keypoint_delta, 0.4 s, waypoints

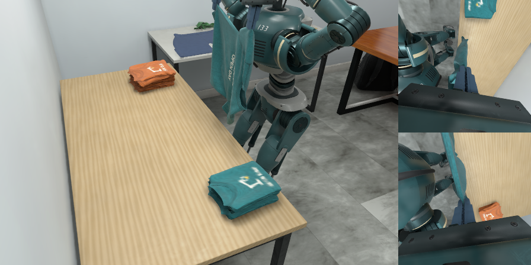R 68 312 1344, -6 100 -2, -96 -6 -29, 3. L 166 294 1025, -10 98 15, -96 -5 -29, 2. Base. Camera 1619, 0 57 82, 100 0 0

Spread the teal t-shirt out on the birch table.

R499500500497501500506501503 L498499500505501501496501499 B500500500
